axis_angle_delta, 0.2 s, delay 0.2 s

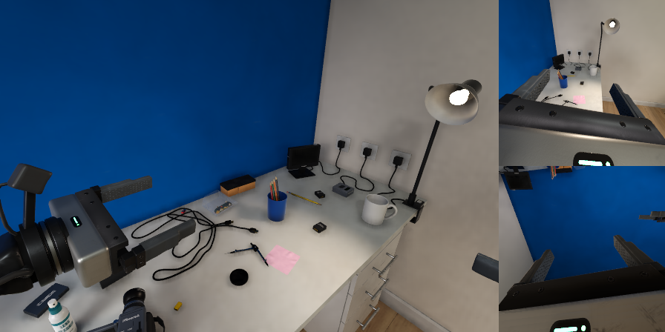R 308 -335 403, 89 46 -7, -46 87 -17, 110. L 440 81 395, 65 -76 -7, -75 -63 -21, 110. Base. Head -7 25. Camera 130 -11 595, 90 -11 -42, -12 -99 0

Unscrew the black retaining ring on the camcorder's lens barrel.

right position: 0.2 0.1 0.0; rotation: -0.28 0.96 0.04 0.1
left position: 0.1 0.2 0.0; rotation: -0.32 0.89 -0.33 0.1
base: 6.5 0.6 11.6
